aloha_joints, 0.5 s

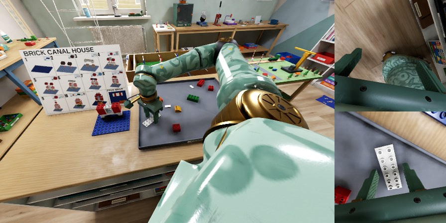R joints 119 73 -114 126 -122 94 -56, 424 -326 821, 0 0 -100, 99 -16 0, 49. L joints 30 44 -40 121 86 -123 93, 396 239 666, 0 0 -100, 0 -100 0, 110. Torso joints 196. Base. Head -58 46. Camera 175 -68 1229, 37 -59 -72, -85 -53 0
[0.519, 0.771, -0.690, 2.118, 1.508, -2.151, 1.614, 1.00, 2.070, 1.277, -1.991, 2.206, -2.131, 1.644, -0.980, 0.45, 0.196, 0.000, 0.000, 0.000, -1.012, 0.803]

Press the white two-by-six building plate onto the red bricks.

[0.519, 0.770, -0.690, 2.117, 1.508, -2.151, 1.614, 1.00, 2.057, 1.276, -1.994, 2.201, -2.135, 1.629, -0.975, 0.18, 0.196, 0.000, 0.000, 0.000, -1.011, 0.803]
